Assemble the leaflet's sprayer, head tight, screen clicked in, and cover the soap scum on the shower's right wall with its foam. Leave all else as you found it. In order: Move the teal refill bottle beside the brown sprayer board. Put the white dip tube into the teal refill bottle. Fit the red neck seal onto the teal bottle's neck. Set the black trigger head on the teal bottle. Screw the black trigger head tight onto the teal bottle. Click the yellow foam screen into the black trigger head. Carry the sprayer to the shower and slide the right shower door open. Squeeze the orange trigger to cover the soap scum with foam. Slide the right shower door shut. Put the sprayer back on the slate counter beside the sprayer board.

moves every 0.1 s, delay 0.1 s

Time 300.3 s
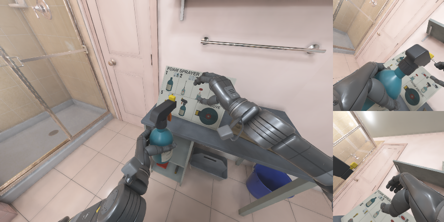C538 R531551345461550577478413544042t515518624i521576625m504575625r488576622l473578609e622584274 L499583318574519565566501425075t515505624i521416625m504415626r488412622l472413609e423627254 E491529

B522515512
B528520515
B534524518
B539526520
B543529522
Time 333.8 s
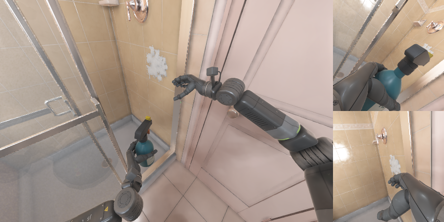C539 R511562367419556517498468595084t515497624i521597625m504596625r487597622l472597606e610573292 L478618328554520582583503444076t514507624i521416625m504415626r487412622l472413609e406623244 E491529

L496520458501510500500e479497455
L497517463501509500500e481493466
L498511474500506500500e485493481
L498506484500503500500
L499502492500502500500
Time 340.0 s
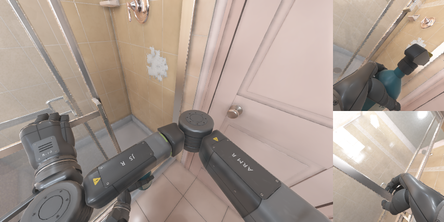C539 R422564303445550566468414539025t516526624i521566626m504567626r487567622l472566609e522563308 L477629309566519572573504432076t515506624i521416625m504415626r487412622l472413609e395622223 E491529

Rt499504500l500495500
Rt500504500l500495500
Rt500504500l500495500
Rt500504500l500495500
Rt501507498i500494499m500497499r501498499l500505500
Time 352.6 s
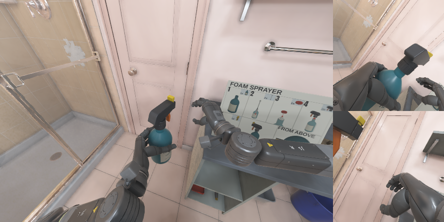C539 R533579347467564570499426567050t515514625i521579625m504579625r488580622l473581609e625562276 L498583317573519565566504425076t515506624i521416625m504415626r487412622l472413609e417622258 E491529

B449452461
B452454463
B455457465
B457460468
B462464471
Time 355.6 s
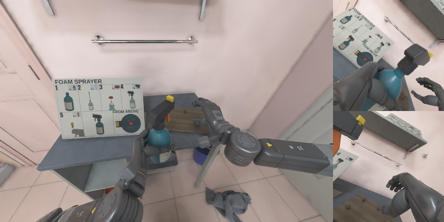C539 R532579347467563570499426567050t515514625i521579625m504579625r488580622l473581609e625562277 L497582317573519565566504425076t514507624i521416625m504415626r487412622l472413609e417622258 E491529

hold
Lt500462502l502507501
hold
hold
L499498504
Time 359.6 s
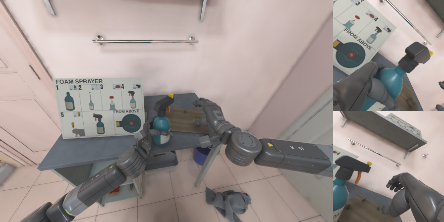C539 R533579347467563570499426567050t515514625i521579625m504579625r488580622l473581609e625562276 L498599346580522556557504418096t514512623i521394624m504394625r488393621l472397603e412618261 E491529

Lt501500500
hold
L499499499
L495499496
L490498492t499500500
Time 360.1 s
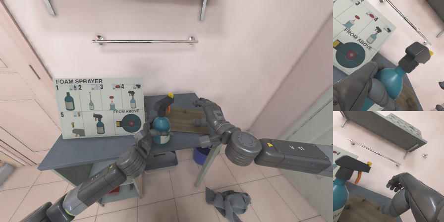C539 R533579347467563570499426567050t515514625i521579625m504579625r488580622l473581609e625562276 L498599346580522556557504418096t516512623i521394624m504394625r488393621l472397603e412618261 E491529

L481498486e481497488
L474497482e474495483
L469495479e469492479
L468493477e468490476
L465489475e465486474
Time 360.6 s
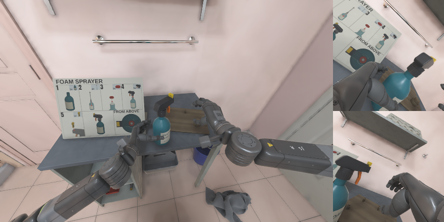C539 R533579347467563570499426567050t515514625i521579625m504579625r488580622l473581609e625562276 L487597338580522556557504418096t515512623i521394624m504394625r488393621l472397603e402616254 E491529

L463486474e463481473
L466483475e464478474
L471483478e469477477
L479486484e478481483
L487491490
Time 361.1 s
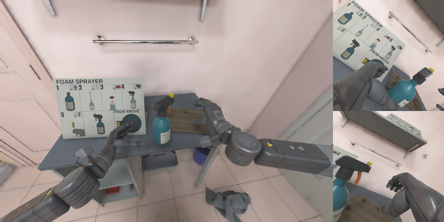C539 R533579347467563570499426567050t515514625i521579625m504579625r488580622l473581609e626562277 L470590327580522556557504418096t515512623i521394624m504394625r488393621l472397603e384606241 E491529

L494495496
hold
hold
L500499499
hold
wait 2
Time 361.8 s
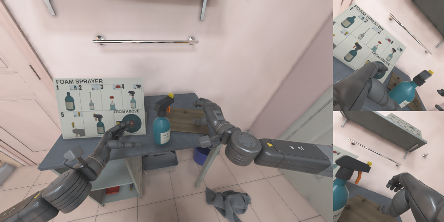C539 R533579347467564570499426567050t515514625i521579625m504579625r488580622l473581609e625562276 L468589325580522556557504418096t515512623i521394624m504394625r488393621l472397603e381603238 E491529

hold
hold
hold
hold
hold
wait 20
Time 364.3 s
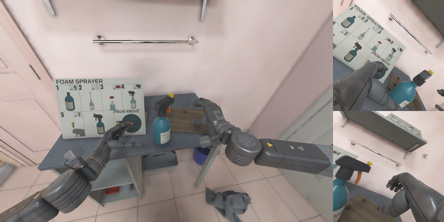C539 R533579347467563570499426567050t515514625i521579625m504579625r488580622l473581609e625562276 L468589325580522556557504418096t515512623i521394624m504394625r488393621l472397603e381603238 E491529

hold
hold
hold
hold
hold
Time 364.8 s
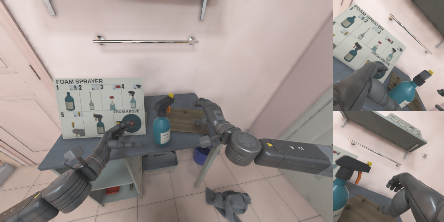C539 R533579347467563570499426567050t515514625i521579625m504579625r488580622l473581609e625562276 L468589325580522556557504418096t515512623i521394624m504394625r488393621l472397603e381603238 E491529

done
